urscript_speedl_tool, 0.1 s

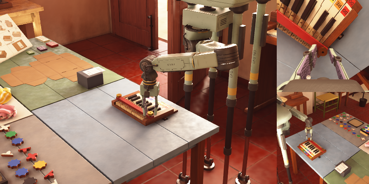R 28 934 1658, 0 100 0, 98 0 -22, 37. Base. Camera 999, -1 45 89, 100 3 0

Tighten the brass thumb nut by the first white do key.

speedl(in_tool([0.000, 0.000, 0.000, -0.03, 0.01, -1.91]), a=5)
rq_move(176)
set_base([0.000, 0.000, 0.00])
